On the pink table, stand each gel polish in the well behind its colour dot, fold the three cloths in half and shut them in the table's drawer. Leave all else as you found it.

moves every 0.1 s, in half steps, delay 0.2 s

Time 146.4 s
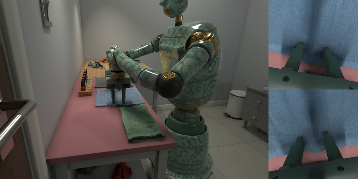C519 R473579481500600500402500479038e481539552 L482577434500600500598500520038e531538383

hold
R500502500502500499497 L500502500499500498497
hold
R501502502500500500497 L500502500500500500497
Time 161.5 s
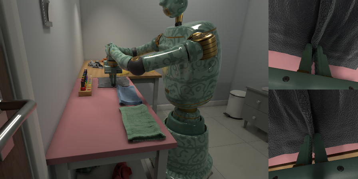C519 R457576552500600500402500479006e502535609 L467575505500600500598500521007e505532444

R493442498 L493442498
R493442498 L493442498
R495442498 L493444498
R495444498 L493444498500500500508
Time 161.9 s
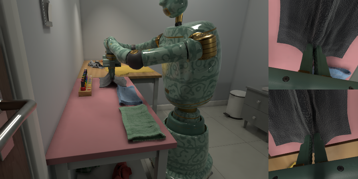C519 R456565552499600500402499479006e499528608 L465563505500600500598500521005e503524445

R493442498 L495444498
R493444498499500498497 L495444498
R495444498 L493444498
R495446498 L493444498
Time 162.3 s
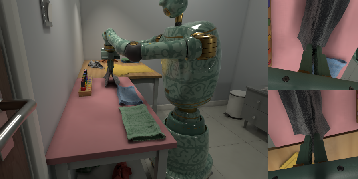C519 R454552551500600500402500479006e496520607 L464551504500600500598500520006e502514445

R495456498e492462497 L495456498
R497470499e498468501 L497470499
R498484501 L497484499
R500494500500500500508
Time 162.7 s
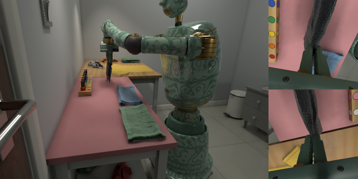C519 R453543551500600500402500479005e494512607 L462542504500600500598500520006e501507447

hold
hold
R502498499
hold
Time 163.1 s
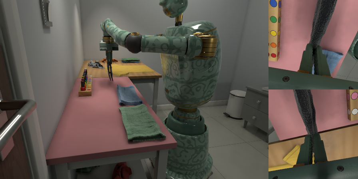C519 R453543551500600500402500479005e494512606 L462541504500600500598500520006e502507447

hold
hold
hold
hold
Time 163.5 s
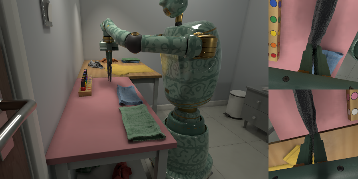C519 R453542551500600500402500479005e494511606 L462541504500600500598500520006e502507447

hold
hold
hold
hold
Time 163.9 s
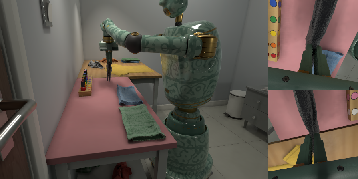C519 R453542551500600500402500479005e494511606 L462541504500600500598500520006e502507447

hold
hold
hold
hold
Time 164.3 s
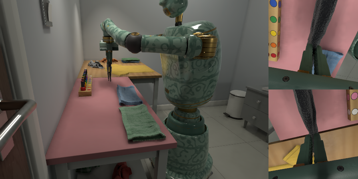C519 R453542551500600500402500479005e494511606 L462541504500600500598500520006e502507447

R505508502 L506508500
R512516502 L512516502e500522494
R516524502 L517526504
R519530505 L521532505
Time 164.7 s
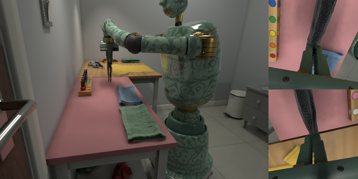C519 R454544551500600500402500479005e495513607 L463543504500600500598500520006e501509446

R524532506 L526532505
R528530506 L528528506
R530528505 L528528506
R530528505 L528528506
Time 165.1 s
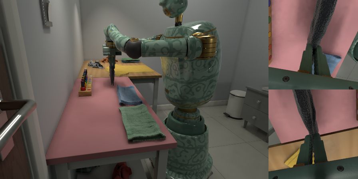C519 R459551552500600500402500479005e498516611 L468550505500600500598500520006e501514444

R528528506 L528528506
R528528506 L530528505
R528528506 L530528505
R530528505 L530528505
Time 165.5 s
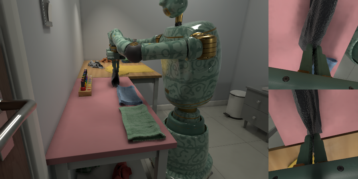C519 R465558553500600500402500479005e502519614 L474556507500600500598500520006e502518442

R531528507 L528528506
R529528508 L528528506
R528528506 L531528507e506528498
R528528506 L528528506
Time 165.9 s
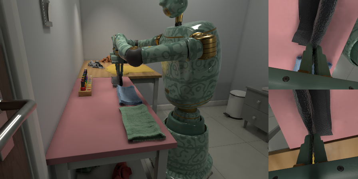C519 R471564555500600500402500479005e507521618 L480563508500600500598500521006e502523441

R528528506 L528528506
R528528506 L528528506
R530528505 L530528505
R528526506 L528528506
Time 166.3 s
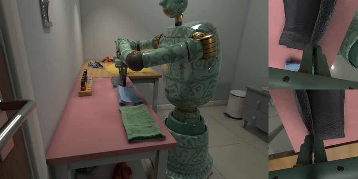C519 R477570556500600499402500479005e511522620 L486569509500600500598500521006e503528440

R521522505 L524522506
R514514503 L517514504
R509506501 L509508501
hold
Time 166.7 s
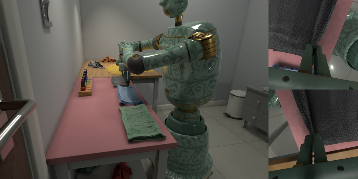C519 R481575557500600499402500479006e514522622 L491574510500600500598500521006e504532440

hold
hold
R507500502501500502517 L505498502500500500516
R512500504501500502531 L512498502501500502530
R519496505 L519496503
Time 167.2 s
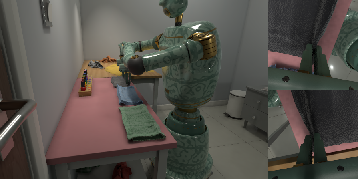C519 R482576557500600499402500479005e515522623 L491575510500600500598500521008e504532440

R521490505500500500509 L521490505500500500510
R516470502 L517468504e495478504
R507446502500500500503 L507446502e490460502
R490424497 L490426497e487442501
